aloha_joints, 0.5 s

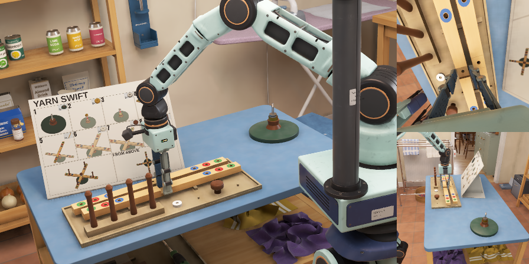R joints -45 54 5 80 -5 45 131, 422 437 866, 0 1 -100, 98 19 1, 38. Torso joints 411. Camera -1073 648 1677, 89 -19 -40, -25 -96 -9
[-0.788, 0.950, 0.082, 1.403, -0.093, 0.785, 2.282, 0.28, 0.411]

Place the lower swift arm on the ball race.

[-0.793, 0.970, 0.077, 1.396, -0.094, 0.774, 2.285, 0.00, 0.410]
